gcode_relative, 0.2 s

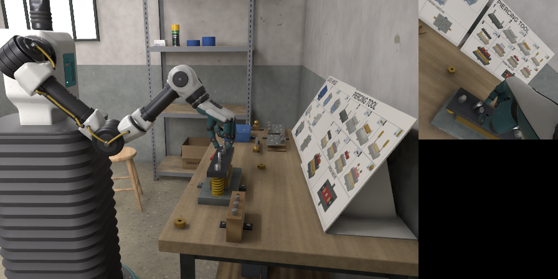R 596 -205 124, 4 -1 -100, 99 -16 4, 12, tips 15 28 124, 15 66 126, 6 44 74, -10 41 65, -22 39 59. Base. Camera 572 -1125 411, -2 96 -28, 100 2 -1

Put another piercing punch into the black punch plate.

G91 G1 X2.0 Y-12.2 Z32.4 A0.0 B0.0 C0.0 S12.0
M100 (ring) 0.2 -0.8 1.0
